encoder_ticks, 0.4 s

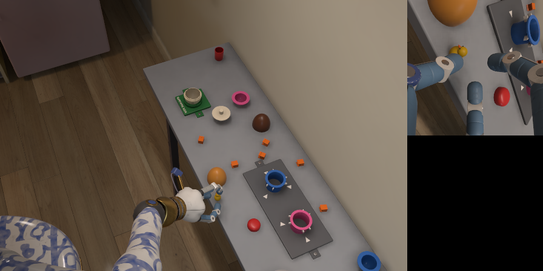R joints 37 69 57 124 17 -42 -10, 596 164 54, 72 35 -60, 65 -66 39, 30, tips 0 -23 147, 20 12 147, -20 11 146. Torso joints 542. Base. Camera 429 -417 1181, 14 57 -81, 97 -23 0
2467,2831,2697,3454,2236,1571,1939,30,0,-23,147,20,12,147,-20,11,146,542,0,0,2048

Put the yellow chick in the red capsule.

2411,2853,2685,3395,2252,1573,1937,30,0,-22,147,21,12,146,-20,11,147,542,0,0,2048
